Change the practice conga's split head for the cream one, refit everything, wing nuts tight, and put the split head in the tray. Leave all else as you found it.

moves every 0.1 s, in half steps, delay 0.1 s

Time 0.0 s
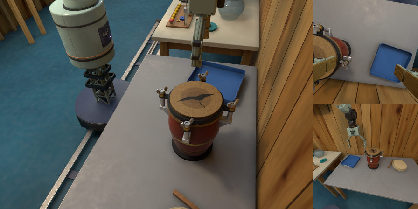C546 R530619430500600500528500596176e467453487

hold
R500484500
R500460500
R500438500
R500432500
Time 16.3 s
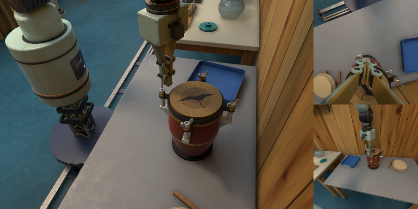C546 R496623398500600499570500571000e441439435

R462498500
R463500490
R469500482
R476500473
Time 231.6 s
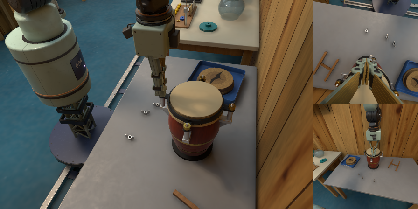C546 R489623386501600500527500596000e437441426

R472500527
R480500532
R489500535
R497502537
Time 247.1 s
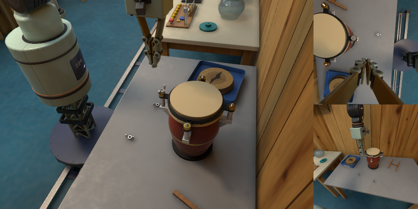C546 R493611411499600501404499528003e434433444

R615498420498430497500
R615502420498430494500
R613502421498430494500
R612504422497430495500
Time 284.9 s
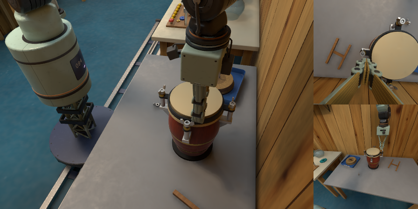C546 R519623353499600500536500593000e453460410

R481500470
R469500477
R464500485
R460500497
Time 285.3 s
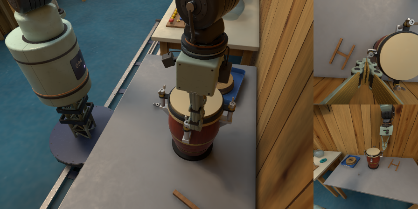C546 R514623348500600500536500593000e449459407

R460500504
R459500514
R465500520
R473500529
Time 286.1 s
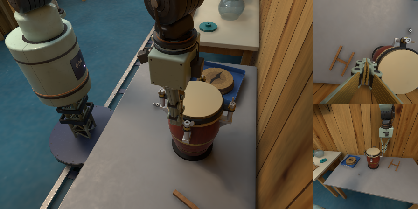C546 R503623357500600499537501593000e444452412

R521500529
R530500521
R536500515
R538500504
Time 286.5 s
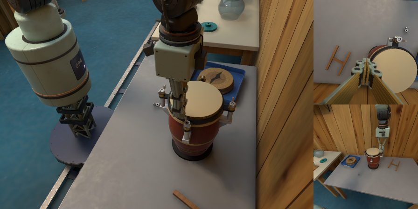C546 R508623361500600499537501593000e447453415

R540500496
R541500486
R537506479
R527502471
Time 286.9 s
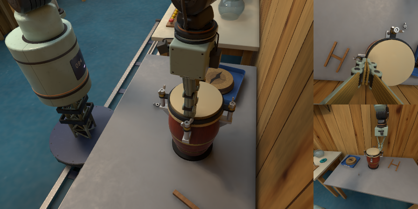C546 R516623360499600500537501593000e452457413

R519500467
R510500463
R501502464
R490500466
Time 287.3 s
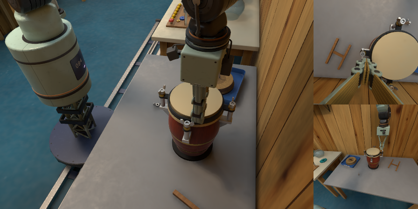C546 R519624353499600500536500593000e453460409

R479500471
R470500479
R465500486
R463500497
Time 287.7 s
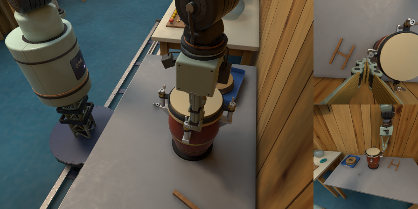C546 R515624348500600500536500593000e449460407

R464498504
R473500505
hold
hold
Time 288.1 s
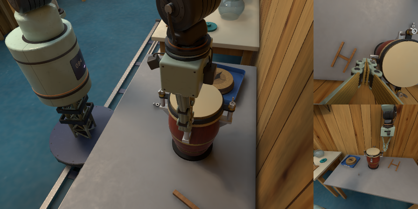C546 R508624348501600499537500593000e446457407

hold
R488498510
R474500519
R470498528
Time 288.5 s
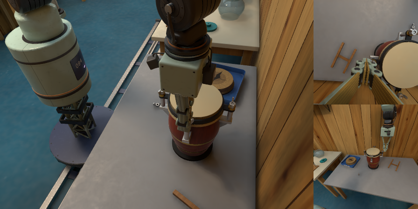C546 R507624349500600500537500593000e445456408

R479500530
R491500534
R499500536
R511500536
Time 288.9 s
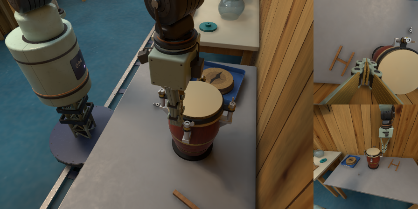C546 R503624356500600499537501593000e444452412

R519500530
R530500521
R535500514
R538500504
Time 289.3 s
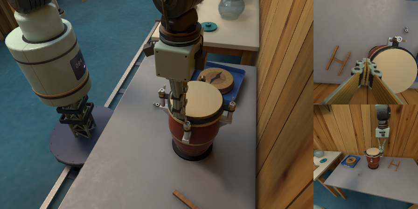C546 R508624361500600499537501593000e447453415

R537498495
R527486495
R510480496502494499500
R495476492502470499500
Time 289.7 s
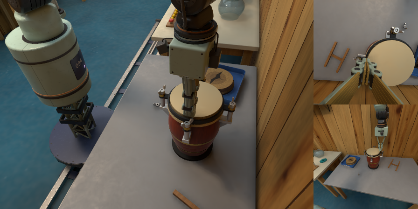C546 R514622361499600500536501593000e449454415

R492486484502444499540
R493496481500432500500
R493496481499428498500
R492494479499428498500
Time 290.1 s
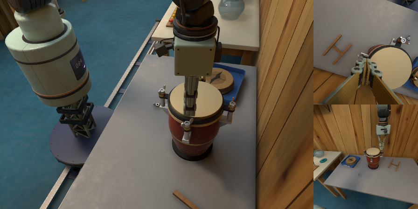C546 R512619358499600500498500600011e447454414

R492494479500432500500
R495496489500458500500
R498498497500484500500
R500500500
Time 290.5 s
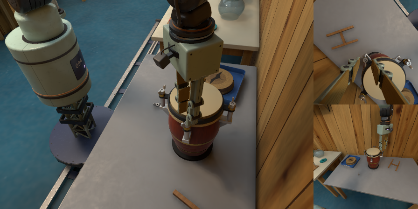C546 R511618355500600500460500592040e446454412

hold
R500504500498500501500
R500514500498490501500
R500526500500480500500
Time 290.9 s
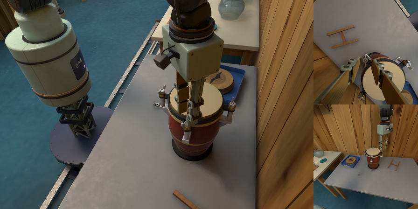C546 R511619355500600499459500591040e447454412

R501530497500484500500
R499522498
R500510500
hold
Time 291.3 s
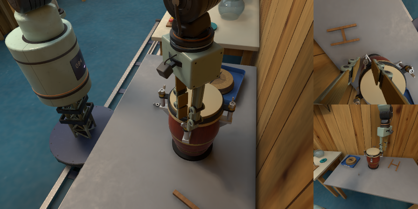C546 R511624355500600500451500587040e448456410

hold
R500500500500500500460
hold
hold
hold
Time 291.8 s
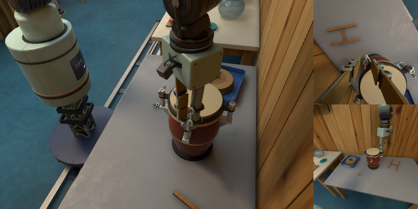C546 R511624355500600499451500587024e448456410

hold
hold
hold
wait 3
R500500500500532500500
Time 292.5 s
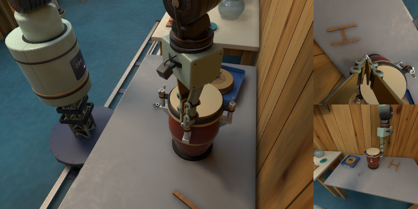C546 R511624355500600499451500587003e448456410

R500500500500566500500
R500500500500582500500
R500500500500582500500
R498500501500584500500
